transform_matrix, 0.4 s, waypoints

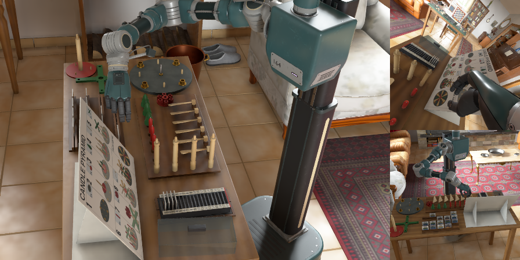R 536 -223 197, 2 6 -100, 50 86 7, 20, tips 15 29 124, 24 65 126, 7 64 125, -10 41 66, -21 39 59. Base. Camera 1134 878 1155, -48 -61 -63, -81 59 5
matrix: -0.865 0.500 0.025 0.536 0.501 0.863 0.062 -0.223 0.010 0.066 -0.998 0.197; gripper: 0.020; thumb: 0.015 0.029 0.124; index: 0.024 0.065 0.126; middle: 0.007 0.064 0.125; ring: -0.010 0.041 0.066; little: -0.021 0.039 0.059
base: 0.000 0.000 0.000

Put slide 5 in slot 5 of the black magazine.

matrix: -0.388 0.920 0.057 0.541 0.922 0.387 0.027 -0.330 0.002 0.063 -0.998 0.189; gripper: 0.021; ring: -0.010 0.041 0.065; little: -0.022 0.039 0.059
